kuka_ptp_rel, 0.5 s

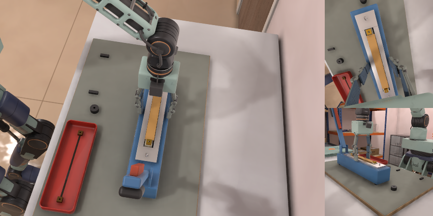R joints -4 42 -5 85 5 54 88, 594 12 115, -1 1 -100, 100 0 -1, 68. Torso joints 354. Base. Camera 635 -595 988, -2 58 -82, 99 14 7

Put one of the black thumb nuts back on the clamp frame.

PTP_REL {A1 -0.80, A2 -1.94, A3 -0.38, A4 -0.47, A5 -0.51, A6 2.13, A7 0.58}
GRIP(36.3)
